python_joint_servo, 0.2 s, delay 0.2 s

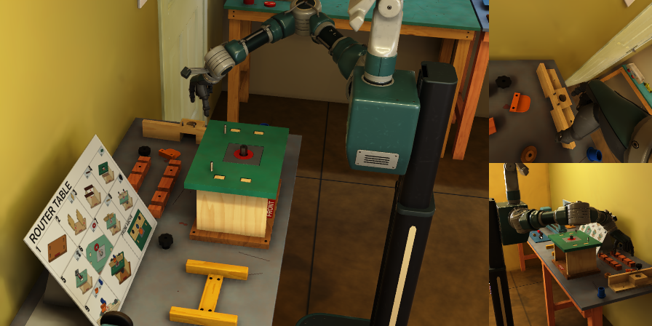R joints 109 54 -120 104 60 -82 106, 574 -302 165, 1 0 -100, 61 -79 0, 60, tips 15 -4 124, 15 98 125, 6 44 75, -10 40 66, -21 39 59. Torso joints 687. Base. Camera 169 1534 1172, 11 -83 -55, -99 -16 3
arm.servo_j([1.904, 0.950, -2.088, 1.810, 1.051, -1.423, 1.846])
arm.gripper.move(0.060)
arm.move_thumb(0.015, -0.004, 0.124)
arm.move_index(0.015, 0.098, 0.125)
arm.move_middle(0.006, 0.044, 0.075)
arm.move_ring(-0.010, 0.040, 0.066)
arm.move_little(-0.021, 0.039, 0.059)
torso.move(0.687)
base.move(0.000, 0.000, 0.000)

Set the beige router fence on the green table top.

arm.servo_j([1.767, 0.781, -2.073, 1.401, 1.208, -1.565, 2.137])
arm.move_ring(-0.010, 0.040, 0.067)
arm.move_little(-0.022, 0.039, 0.059)
